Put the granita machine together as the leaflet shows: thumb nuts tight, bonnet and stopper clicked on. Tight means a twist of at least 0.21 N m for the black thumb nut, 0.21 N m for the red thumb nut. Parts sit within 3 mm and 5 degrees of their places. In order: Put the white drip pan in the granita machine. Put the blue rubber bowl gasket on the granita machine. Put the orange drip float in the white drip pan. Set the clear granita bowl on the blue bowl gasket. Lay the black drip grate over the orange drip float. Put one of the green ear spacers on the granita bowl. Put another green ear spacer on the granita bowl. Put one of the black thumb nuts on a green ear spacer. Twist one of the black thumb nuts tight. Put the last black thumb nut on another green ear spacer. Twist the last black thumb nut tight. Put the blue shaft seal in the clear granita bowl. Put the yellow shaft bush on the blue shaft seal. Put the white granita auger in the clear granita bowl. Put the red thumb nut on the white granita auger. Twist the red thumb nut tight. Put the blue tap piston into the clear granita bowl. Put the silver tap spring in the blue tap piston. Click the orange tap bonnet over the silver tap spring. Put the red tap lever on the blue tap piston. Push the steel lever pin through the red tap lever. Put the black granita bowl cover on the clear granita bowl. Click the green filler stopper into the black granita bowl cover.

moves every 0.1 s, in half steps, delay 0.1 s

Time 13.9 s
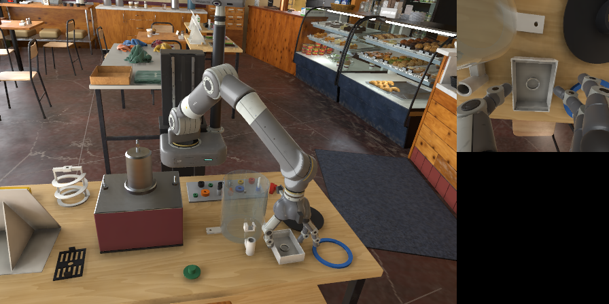C528 R558687454501600501597499525083t500446676i530595676m500552678r470595676e497578522

R500484500t500494500i500517491m500508500r500516491
R500494500t500493500i500520488r500517491
R500498500i500516490r500516490
Ri500512491r500514490
Ri500509494r500511491
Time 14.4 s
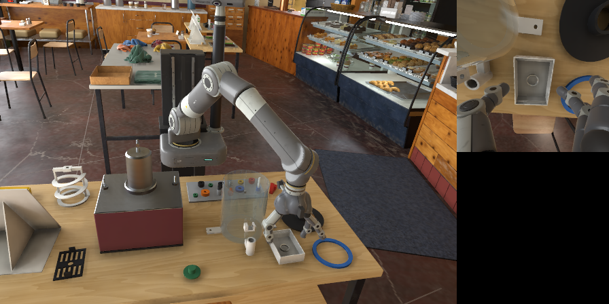C528 R558682454501600500597499525096t500440676i530613665m500559678r470612667e497577523

Rt500499499i500507495r500508494
Ri500504497
hold
Ri500501499
R501500502500502500500t500496500m500504500
R510494503500508500500t500488500m500513500
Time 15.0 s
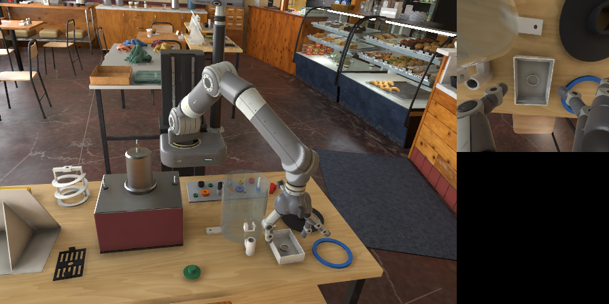C528 R558683454501600501597499525099t500438676i530624657m500560678r470624657e497577523

R520490503499518498500t500485500m500517500r500500499
R532488506497534500500t500488500
R542488508497548500500t500491500i500502498r500501499
R547492512497558500500t500495500
R546496510496564501500
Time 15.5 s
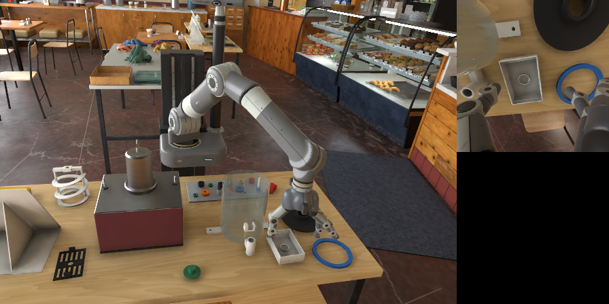C528 R565680455502600499600498499131t500423676i530623658m500577678r470624657e501577525

R542498508496562501500t500499500
R533500507496554501500
R511504501497550500500
R488508497498548501500
R471510495497552502500
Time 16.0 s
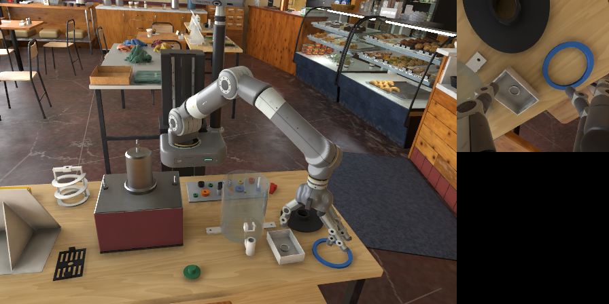C528 R574680457499600495584498445134t500420676i530623659m500577678r470625657e511581529

R464508492497558502500
R461504492498558501500
R458504492498552501500
R463504491500542503500
R468502494500532503500
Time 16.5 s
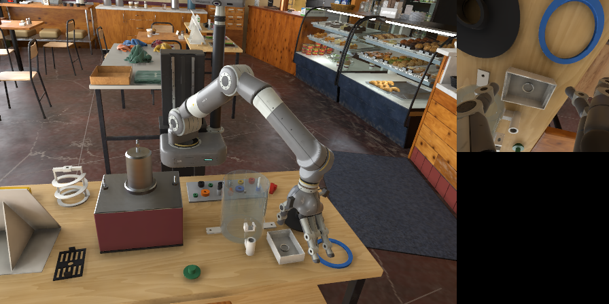C528 R564682455494600495544498410134t500420676i530623659m500577678r470625657e511579531

R475502494500522503500
R482500496498514501500
R490500497500508500500
hold
hold
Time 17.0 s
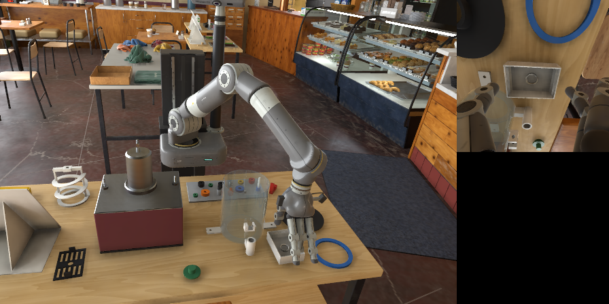C528 R558683454492600496525498403134t500420676i530623659m500577678r470625657e510578531

hold
hold
R500508503
R500520503
R501530502
R500532500
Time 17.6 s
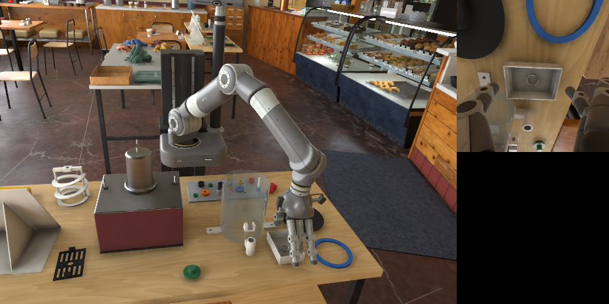C528 R558685454492600496525499403134t500420676i530623659m500577678r470625657e511579531

R500524500
R500514500
R500506500
hold
hold
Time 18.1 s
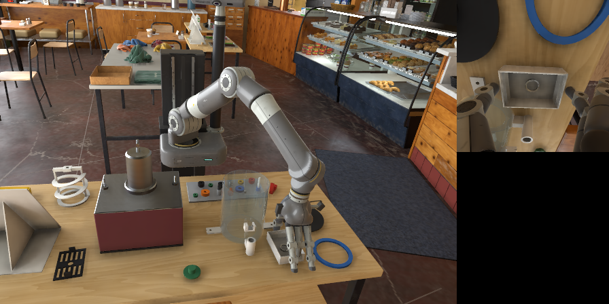C528 R559690454492600496525498403134t500420676i530623659m500577678r470625657e512581530

Rt500509500i500502498m500492500
Rt500513500m500489500
Rm500489500
Rt500498500i500502498m500499500r500499501
Rt500501501i500500499m500492501r500495504
Rt500507502i500496503m500484502r500493506
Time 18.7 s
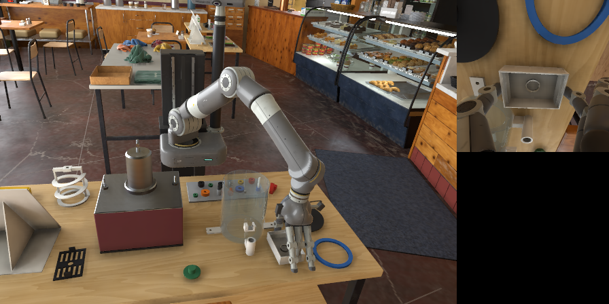C528 R558690454492600496525498403118t500428676i530622660m500569678r470625657e512581530

Rt500511502i500493505m500481502r500492506
Rt500513501i500494505m500480500r500492506
Rt500516501i500496502r500492506
Ri500499501r500492505
Ri500497502m500480500r500492505
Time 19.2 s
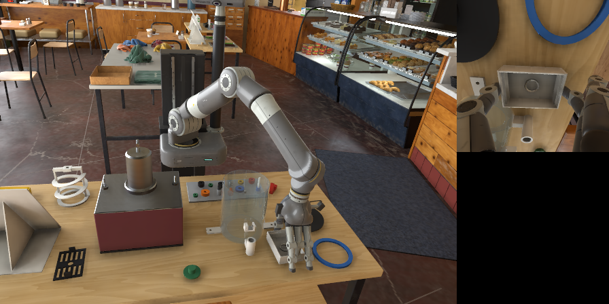C528 R558690454492600496525499403114t500428677i530610669m500566679r470613666e512581530

R502492499t500514501i500494504m500479500r500492505
R504478499i500497502r500492505
R518458501i500499501r500492505
R542440503i500499500r500492504
R555422506i500500499
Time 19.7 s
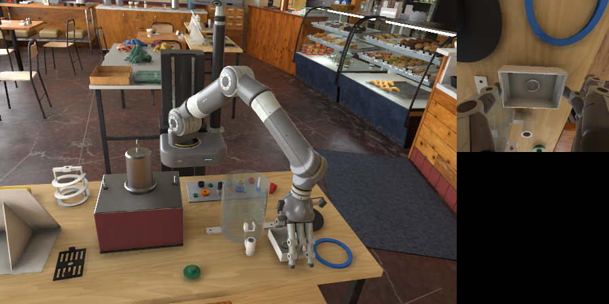C528 R560686454492600496525498403114t500429677i530606671m500567679r470601673e512580531

R550402512i500499500
R529388515i500496502m500478500r500498501
R507382519i500493504
R484386522
R463390524
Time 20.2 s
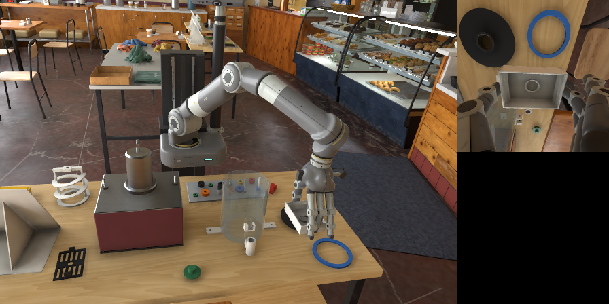C528 R570658458492600496525498403114t500429676i530601673m500566678r470595676e512577535

R442396527
R426406529
R415418530
R405430531
R395444531
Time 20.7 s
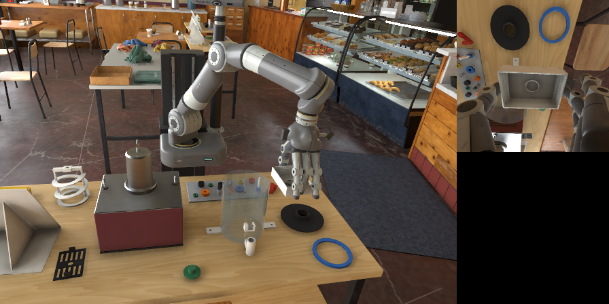C528 R554630465493600496525497403114t500429676i530598675m500566678r470595676e499561547

R389454530
R384466529
R380480527
R380496524
R380510524
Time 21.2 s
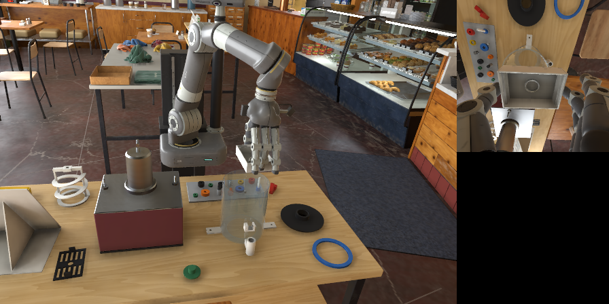C528 R524619474493600496525497403114t500429676i530598675m500566678r470595676e478549562

R383528522
R388544518
R402558510
R421566505
R442564500
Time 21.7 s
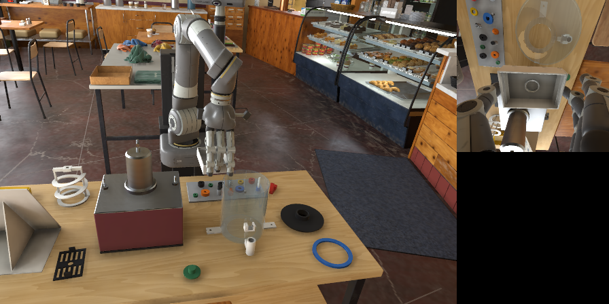C528 R493628479493600496525498403114t500428676i530598675m500566678r470595677e464545574

R460556493
R473542488
R483528488
R491514492
hold
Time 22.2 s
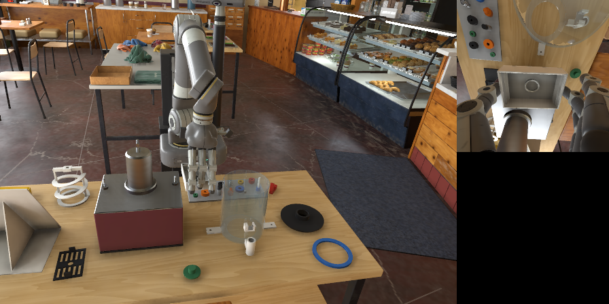C528 R482642477492600497525499403114t500428676i530598675m500566678r470595677e465546572

hold
hold
R500494500
R500482500e501482502
R500466500e501464502
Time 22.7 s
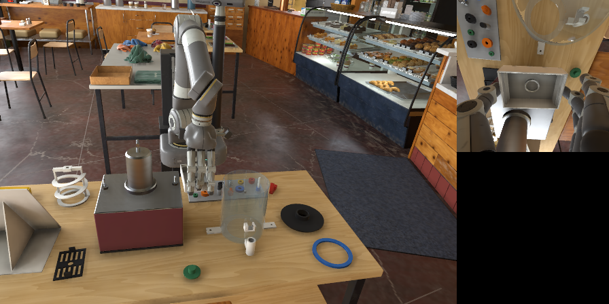C528 R481642477492600496525499403114t500428676i530598675m500566678r470595677e465546572

R500456500e500458500
R500454500e498460501
R500460500e500460500
R500472500e502464499
hold
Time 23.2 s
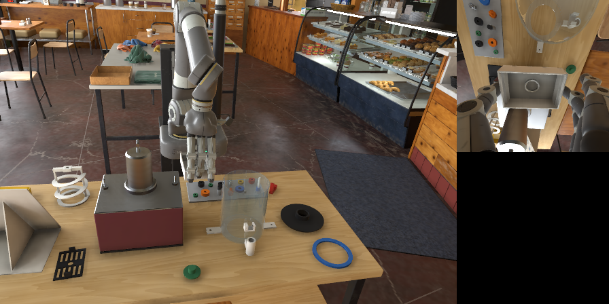C528 R482630477492600496525498403114t500428676i530598675m500566678r470595677e465535572

hold
hold
hold
hold
B498500502
B488500512
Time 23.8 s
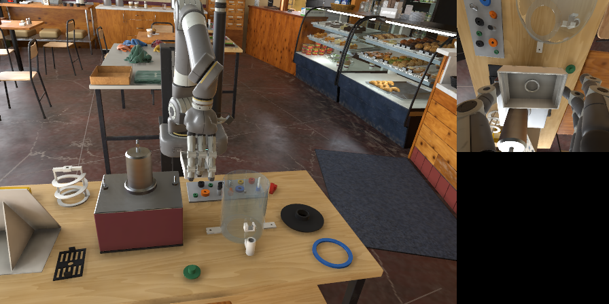C528 R482630477492600496525498403114t500428676i530598675m500566678r470595677e465533571

R498498501 B472499528
R500496507498498501500 B459499541
R502496506 B455498544
B459498542
B470499530
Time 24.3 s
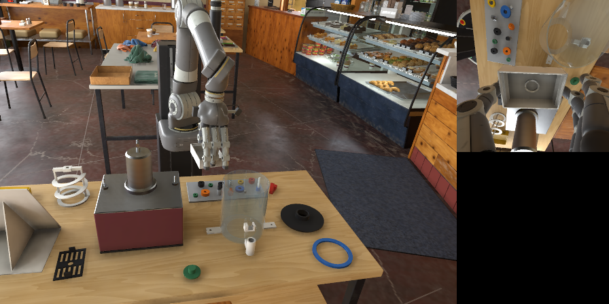C528 R491630496492600495536498407114t500428676i530598675m500566678r470595677e464533588

B485500513
R498502494 B497500512
B501500526
B501500542
R502496506 B500500550
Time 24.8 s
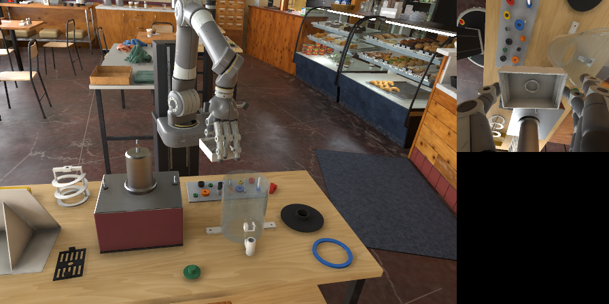C528 R499630507493600495545498411114t500428676i530598675m500566678r470595677e464533597

R501498502 B500500548
B500500535
B500500516
R496500498
hold
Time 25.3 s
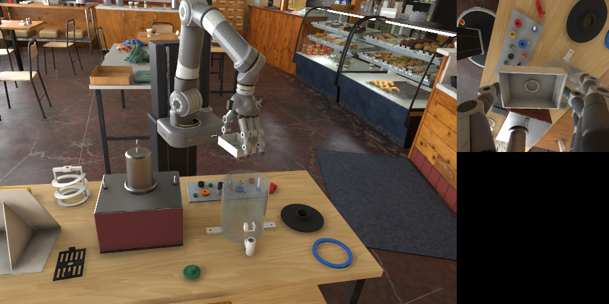C528 R515630516493600493557498418114t500428676i530598675m500566678r470595677e467533599

hold
hold
R486506505500496500500
R470516510500488500500
R445532514500476503500
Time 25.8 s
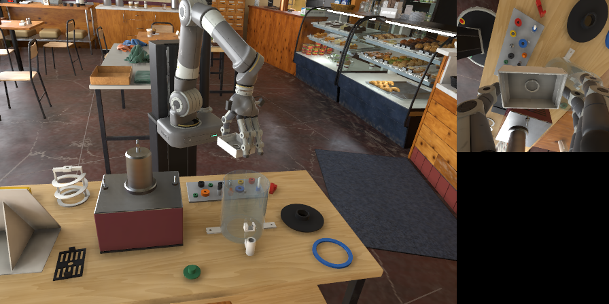C528 R514631516493600493558498418114t500428676i530598675m500566678r470595677e466533600

R426548519498464504500
R412558520498452504500
R402562520499440506500
R398564515498432507500
R397564511495430506500
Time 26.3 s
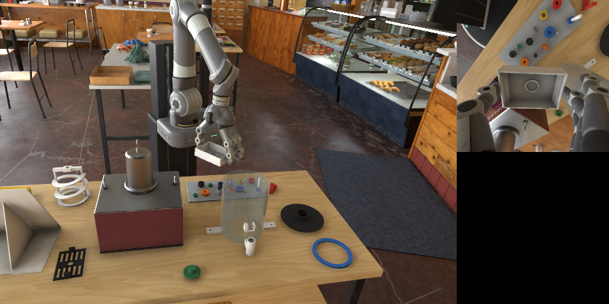C528 R492645521494599490585500448114t500428676i530598675m500566678r470595677e456532606

R395560508495432506500
R394558503496436505500
R396554497495446504500
R401548493495458504500
R409542490497474502500
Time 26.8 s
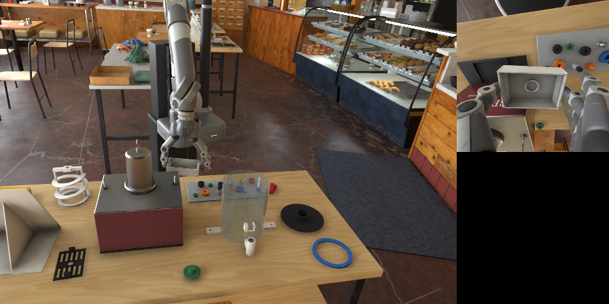C528 R464662522499599483600503508114t500428676i530598675m500566678r470595677e448532610

R419536484498490501500
R425532482
R429530477
R431528473
R437528470e555518417
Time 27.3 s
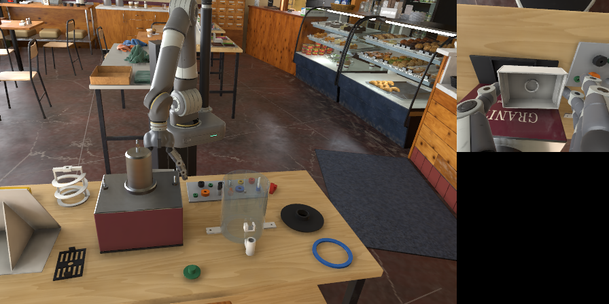C528 R441672518501598482598503520114t500428676i530598675m500566678r470595677e459533597

R453530468e537522421
R470530470
R485528484
R498520497
hold
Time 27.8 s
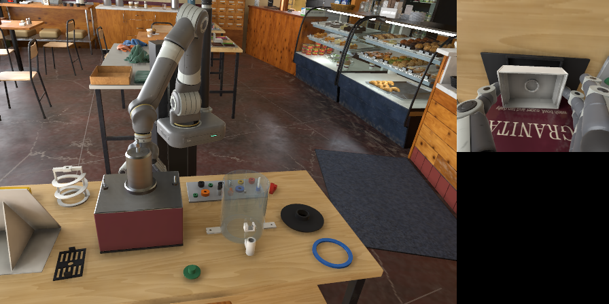C528 R429681511500598482598503520114t500428676i530598675m500566678r470595677e468538577

R501502502498500501500
hold
hold
hold
R498506501e491500495
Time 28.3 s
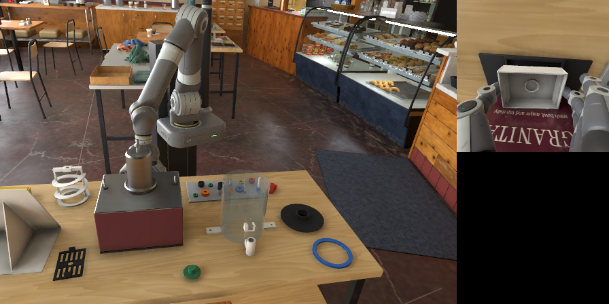C528 R430682511500598481598504520114t500428676i530598675m500566678r470595677e467538576

R498516501e486502488
R498518501e487504487
R500516503e490504490
R503510508e490500500
R507504509e491496507
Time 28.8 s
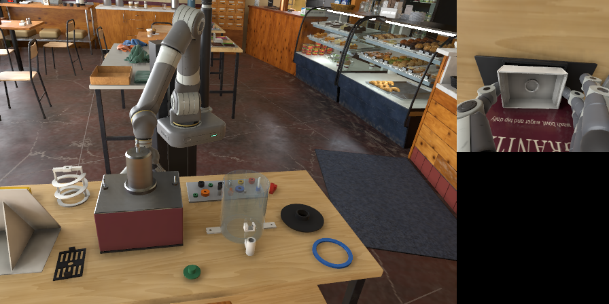C528 R429686512500598481598504520114t500428676i530598675m500566678r470595677e465539573

R505502506500500497500e488498501
R500506500502500493500e484504489
R499510498504500492500e485508484
R499510498502498493500e483508485
R498506497e484504489
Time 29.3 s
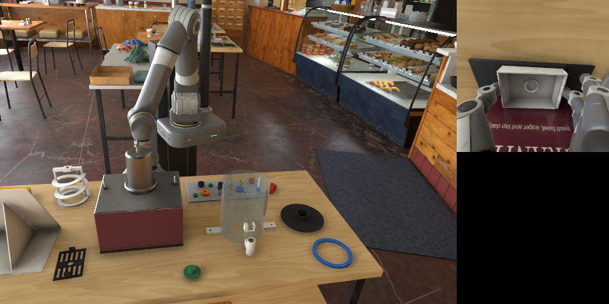C528 R430688513504598483598500520114t500428676i530598675m500566678r470595677e461539572

R496504495500500497500e488504491
Re494502495
hold
hold
hold
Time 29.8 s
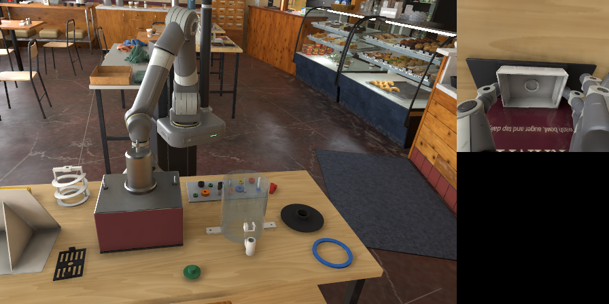C528 R429689512506598483598498520114t500428676i530598675m500566678r470595677e459540570

hold
Rt500507501m500490501
Rt500499500m500500501
R500502500t500498500m500501500
Rt500497500m500502500
Rt500496501m500503500
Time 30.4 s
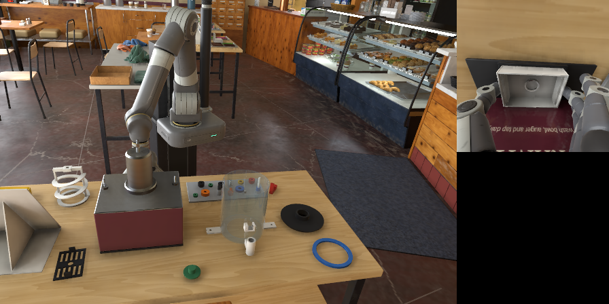C528 R429689512506598483598498521118t500426676i530598675m500568678r470595677e459540570

Rm500503500
Rt500498500i500506497m500506500r500507497
Ri500515491m500507500r500517491
R500492500t500499499i500515490r500518489
R500482500t500498499i500513491r500515490
R501470502i500513490r500513490e493488530
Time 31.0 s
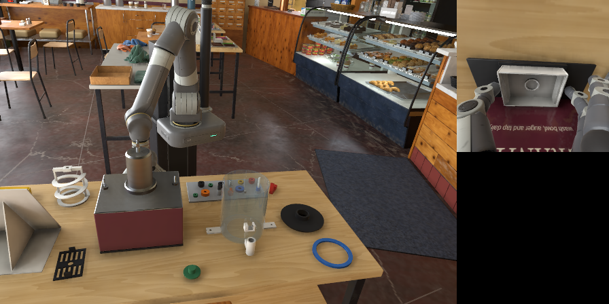C528 R429688512506598483598498520131t500423676i530612667m500576679r470611668e459540571

R500460500t500498500i500510492r500511491e492484542
R497462500i500507494e497488535
R502474499m500501499
R502486499
Rr500501499
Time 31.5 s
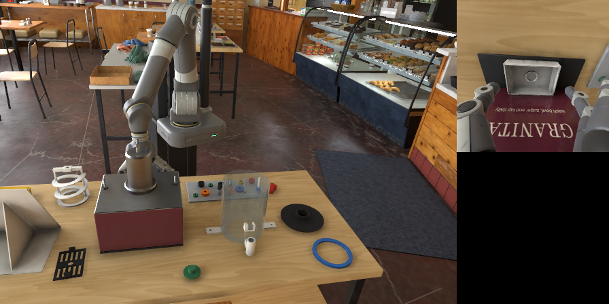C528 R430679512506598483598498520134t500420676i530624657m500577678r470624657e458536580

hold
hold
hold
hold
R503486510t500498500m500503500
R510470523
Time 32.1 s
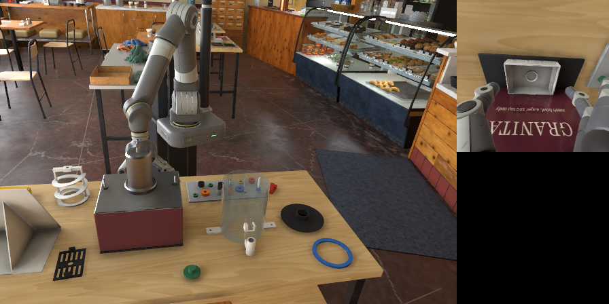C528 R430679512506598483598498520134t500420676i530624657m500577678r470624657e458536580

R536452530t500498500
R564442527
R587436514
R601434500
R609436487
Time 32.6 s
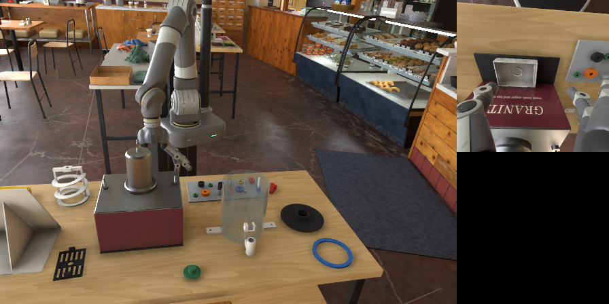C528 R443665518506598482598498521140t500418676i530624657m500580678r470624657e455532602

R610440478
R610444473
R610446468
R610452463502498499500
R611456460500496497500
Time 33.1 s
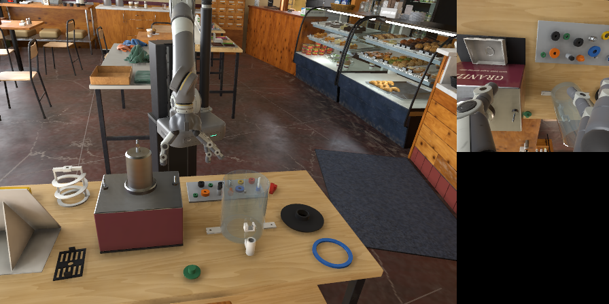C528 R473648512505598483598499520140t500418676i530624657m500581678r470624657e455532608

R611460457498492497500
R610462456496490498500
R610468453496490498500
R612474449495488496500
R612480449493486498500
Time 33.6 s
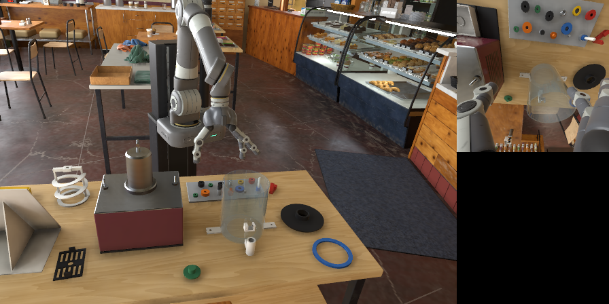C528 R504637499506598482596499527140t500418676i530624657m500581678r470624657e465533597

R611486447493486498500
R610494446493486498500
R611500444492484496500
R611510444494484495500
R608518444494484495500
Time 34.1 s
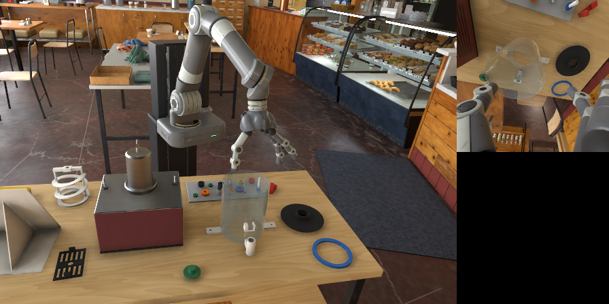C528 R535634484510597478592499539140t500418676i530624657m500581678r470624657e480539581

R606528444492484496500
R604536445492484496500
R601548447491484495500
R596560448491486495500
R592568452494486495500
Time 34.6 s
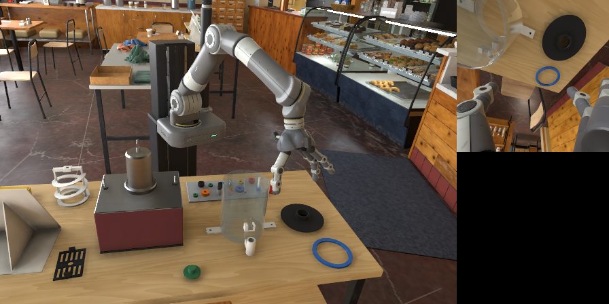C528 R565643469516596475585499553140t500418676i530624657m500581678r470624657e497553563

R586576454494486495500
R578586457494486495500
R572592462494488495500
R561592468494490495500
R547588476494492495500
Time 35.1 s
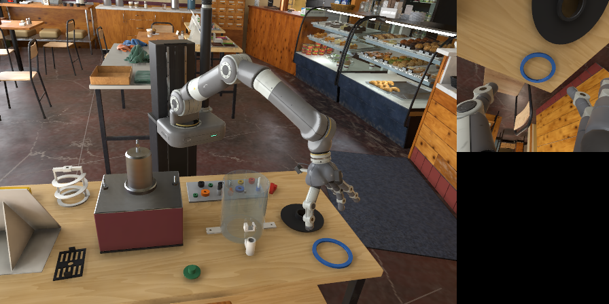C528 R589665457521594474578499562140t500418676i530624657m500581678r470624657e512576548

R532576483495494496500
R520564490496494498500
R508546494
R500530497
R499514498
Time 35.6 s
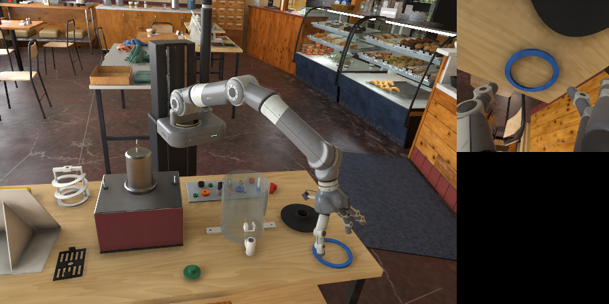C528 R598685453524593473575500567140t500418676i530624657m500581678r470624657e518592543

R497506500499500498500
hold
hold
R500500500
hold
hold
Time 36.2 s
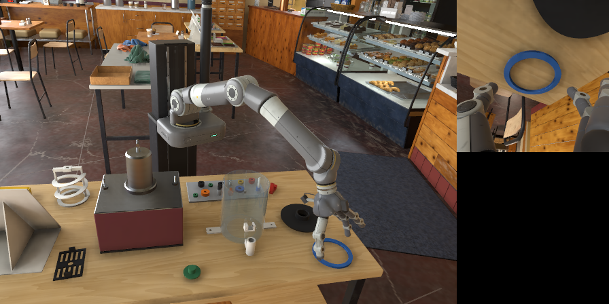C528 R598686453525593472575500567140t500418676i530624657m500581678r470624657e518592543

R499508498
R499518498
R499526498
R500530500
R500524500
